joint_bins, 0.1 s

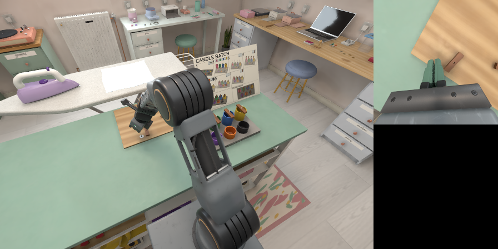R joints -6 32 104 38 26 112, 579 111 88, 34 31 -89, 67 -74 0, 2. Torso joints 461. Base. Head -26 48. Camera 12 132 687, 60 -29 -74, -44 -90 0

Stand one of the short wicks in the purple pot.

134 118 137 127 130 127 0 128 128 128 128 128 128
